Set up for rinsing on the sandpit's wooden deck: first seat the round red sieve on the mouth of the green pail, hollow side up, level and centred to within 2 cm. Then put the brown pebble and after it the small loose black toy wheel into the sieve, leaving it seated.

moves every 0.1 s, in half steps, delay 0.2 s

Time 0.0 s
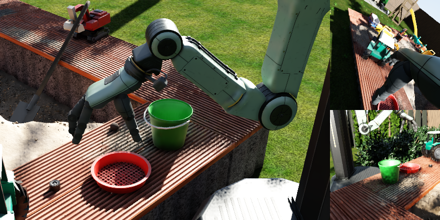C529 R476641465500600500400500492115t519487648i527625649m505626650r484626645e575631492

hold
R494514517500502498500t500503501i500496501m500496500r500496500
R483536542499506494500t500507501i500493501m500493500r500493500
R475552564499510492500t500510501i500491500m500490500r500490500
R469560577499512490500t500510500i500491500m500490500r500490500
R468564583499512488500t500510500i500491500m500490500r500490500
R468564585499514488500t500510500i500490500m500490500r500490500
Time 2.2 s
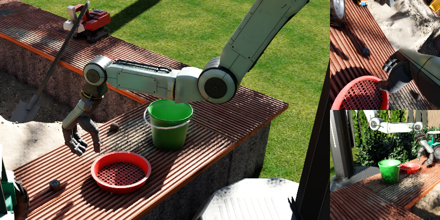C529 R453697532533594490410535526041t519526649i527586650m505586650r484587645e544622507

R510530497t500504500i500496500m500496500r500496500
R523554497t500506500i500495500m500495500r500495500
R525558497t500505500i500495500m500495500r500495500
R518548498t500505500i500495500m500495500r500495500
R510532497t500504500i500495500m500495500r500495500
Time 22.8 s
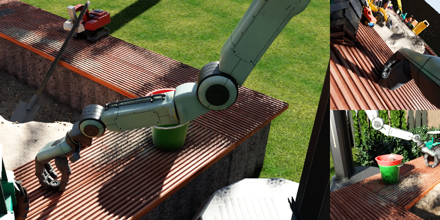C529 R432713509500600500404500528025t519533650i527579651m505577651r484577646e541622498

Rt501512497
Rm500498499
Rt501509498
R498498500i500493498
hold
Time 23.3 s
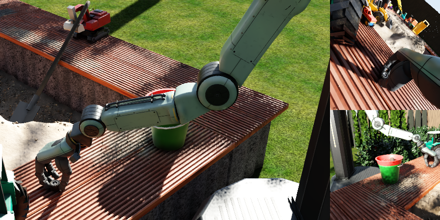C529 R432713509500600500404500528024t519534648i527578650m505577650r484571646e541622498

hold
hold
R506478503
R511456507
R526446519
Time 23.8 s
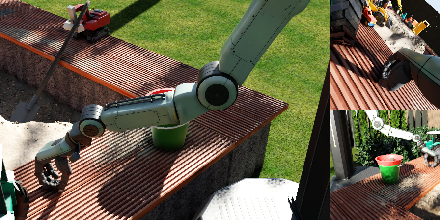C529 R432713509500600500404500528024t519534648i528578650m505577650r484571646e541622498

R543444531500502500500t501511498i499492498m501497499
R556442541500506500500t501512497i499491498
R567442552500508498500t501513497
R574446557500510498500
R578450559500510498500
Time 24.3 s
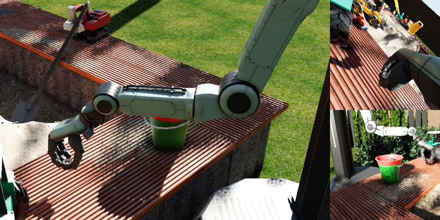C529 R442697517499600500405499531024t519534648i527578650m505577650r484571646e555627498

R580452561500510498500
R580454561500512498500
R580456561500512498500
R580456561500512498500
R580456561500512498500
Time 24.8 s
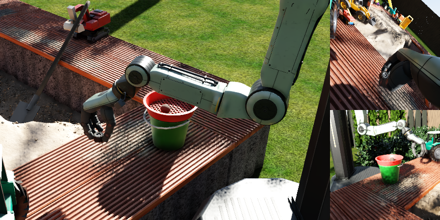C529 R464683533499600500408499540024t519534648i527578650m506577650r484571646e573631497

R580456561500512498500
R582456562500514498500
R582456562502514498500
R579456563502512498500
R579456563500512498500
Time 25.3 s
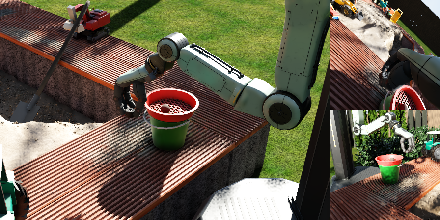C529 R486670550499600500414499551024t519534648i527578650m506577650r484571646e585631493

R581462564500512498500
R585470564500512498500
R585490566500512498500
R581518564500510496500
R565552550500508496500
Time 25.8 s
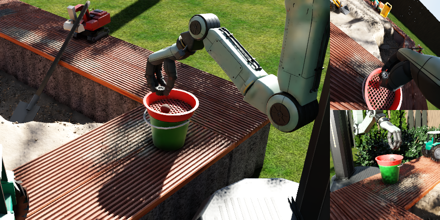C529 R509660567499600500420499560024t519534648i527578650m506577650r484571646e587631489

R541578533500508498500
R522580517502506498500
R509562507
R502536502
R500514500
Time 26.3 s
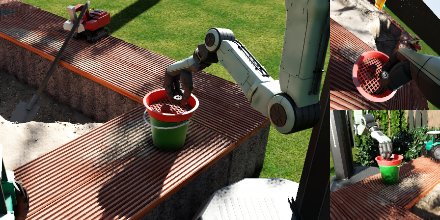C529 R521675576500600500424500565024t519534648i527578650m506577650r484571646e587631486

hold
hold
Rt502512498
R500502500t501506499i500496499m500498499
Rt500500499i500501500m500501500
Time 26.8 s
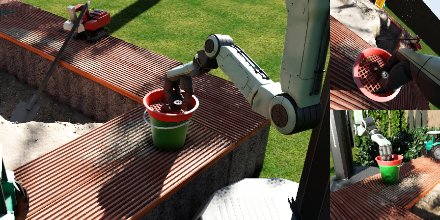C529 R522679577500600500424500565024t519534648i527578650m506577650r484571646e588631485

R500502500t500500499r500501500
Rt500499500m500501500
Ri500501500m500501500r500502500
R500496500t500499500m500502500r500502500
R500482500t500495500i500506500m500505500r500506500
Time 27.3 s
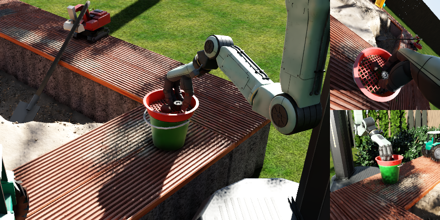C529 R522679577500600500424500565028t519532649i528579651m505579650r484572646e588631485

R500462500t500492500i500508500m500508500r500510500
R502438498t500490500i500509499m500510500r500512500
R507422495t500494500r500511500
R518420486r500509500
R529424475
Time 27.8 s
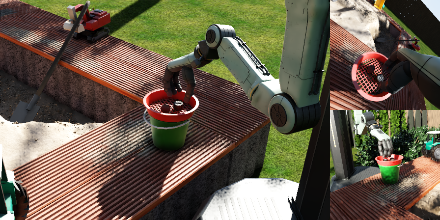C529 R522668576500600501424500565047t519523649i528589650m505589650r484585646e587631486

R531438471
R529456475
R516478486
hold
hold
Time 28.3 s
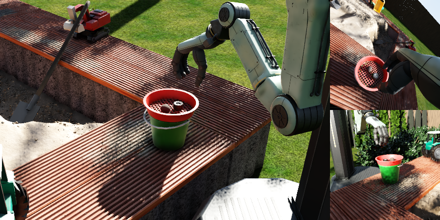C529 R529652570500600501424499565050t519522649i528591650m505591650r484592646e588631483

hold
hold
hold
hold
hold
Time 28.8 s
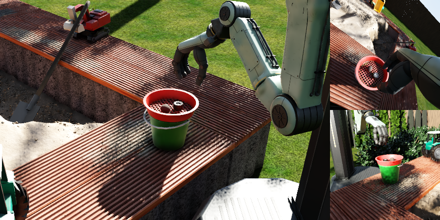C529 R529652570500600500424500565050t519522649i528591650m505591650r484592646e588631483

hold
hold
hold
hold
hold
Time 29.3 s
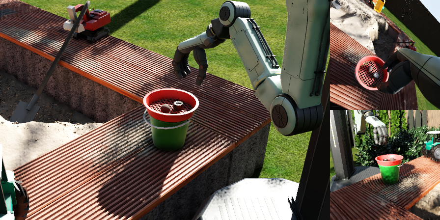C529 R529652570500600500424500565050t519522649i528591650m505591650r484592646e588631483

done
